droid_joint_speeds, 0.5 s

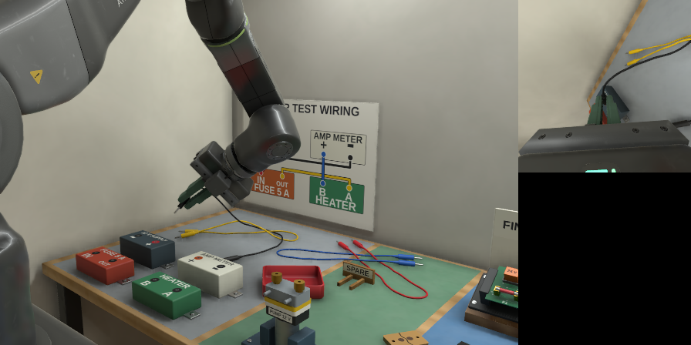R joints -15 62 68 60 68 -57, 570 287 112, -21 78 -59, 52 -42 -74, 7. Torso joints 417. Base. Camera -28 -394 347, 75 63 -20, 64 -77 0

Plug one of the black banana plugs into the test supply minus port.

[-0.03, -0.12, 0.38, 0.56, -0.35, -1.03, 1.00, 0.000, 0.000, 0.000, 0.000]
